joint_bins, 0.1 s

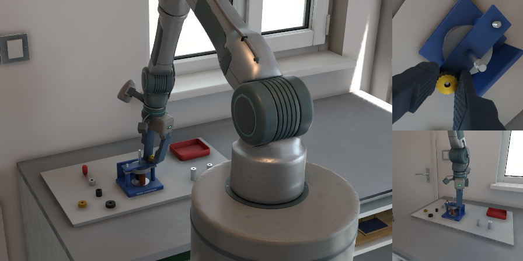R joints 1 55 99 11 18 55, 619 6 104, 13 5 -99, 90 40 14, 23. Torso joints 370. Base. Camera -914 680 977, 80 -43 -43, -47 -88 1

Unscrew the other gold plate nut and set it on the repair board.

129 129 125 134 135 80 37 128 128 128 128
